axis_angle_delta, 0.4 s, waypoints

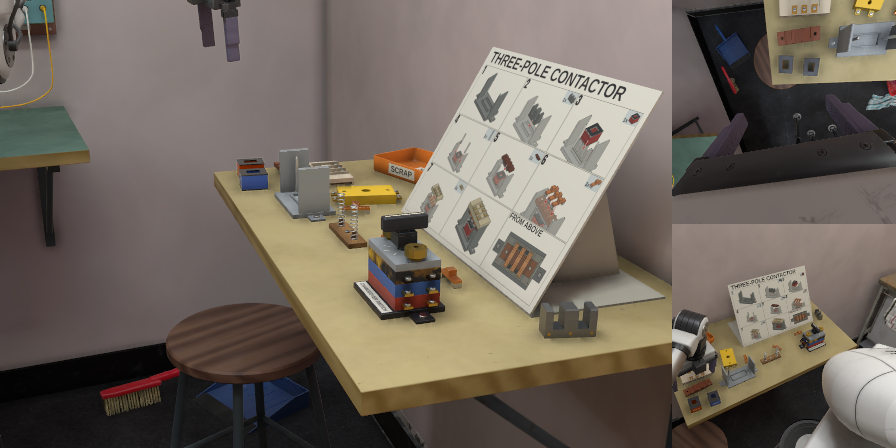R 644 -13 237, 11 7 -99, -20 -98 -9, 110. Base. Camera -123 -1293 424, 59 74 -32, 78 -62 0

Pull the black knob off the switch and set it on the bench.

position: 0.0 0.0 0.0
base: 3.3 -6.9 0.0
